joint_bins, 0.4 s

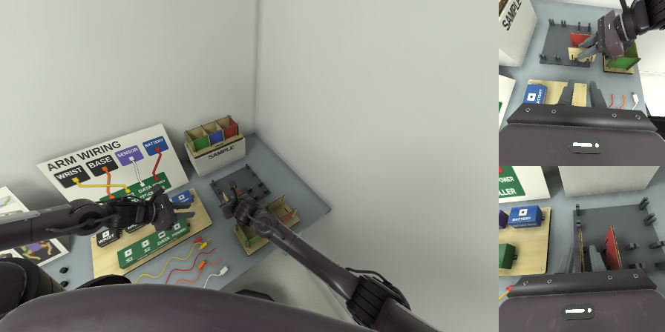R joints 23 6 -65 79 -5 -41 -147, 484 173 69, 52 49 -70, 69 -72 0, 29. L joints 74 98 -121 122 -9 6 -127, 377 282 152, 50 -52 -69, -73 -69 0, 29. Torso joints 823. Base. Head 11 50. Camera 129 18 749, 63 12 -77, 19 -98 0

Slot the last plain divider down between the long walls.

128 128 128 128 127 128 128 6 128 128 128 128 128 128 128 67 128 128 128 128 128 128
